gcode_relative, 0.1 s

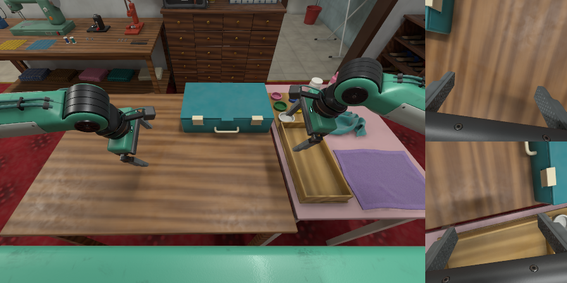R 495 -244 232, 25 19 -95, 97 1 25, 110. L 458 200 208, 30 -19 -94, -95 -2 -30, 110. Base. Head 0 52. Camera 130 0 639, 62 0 -79, 0 -100 0

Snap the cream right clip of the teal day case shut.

M2
